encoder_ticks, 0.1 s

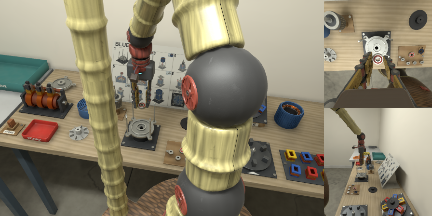R joints -50 10 29 100 0 42 28, 365 396 1002, 0 -1 -100, 38 -93 1, 30. Torso joints 264. Base. Camera -227 -27 1614, 65 37 -66, 52 -85 4
1481,2158,2379,3183,2044,2521,2367,30,264,0,0,2048

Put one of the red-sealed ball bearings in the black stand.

1479,2198,2409,3174,2052,2453,2363,19,264,0,0,2048
